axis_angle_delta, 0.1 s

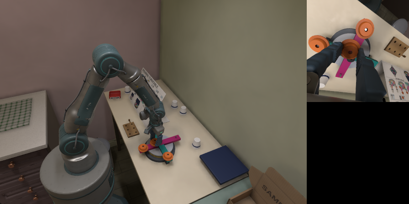R 425 124 132, -7 13 -99, -41 90 15, 42. Base. Camera 296 -671 1022, 13 78 -61, 99 -16 0

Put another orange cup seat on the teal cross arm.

position: 0.6 6.0 0.3; rotation: 0.17 -0.05 -0.98 3.6; gripper: 3.5
base: 0.0 0.0 0.0
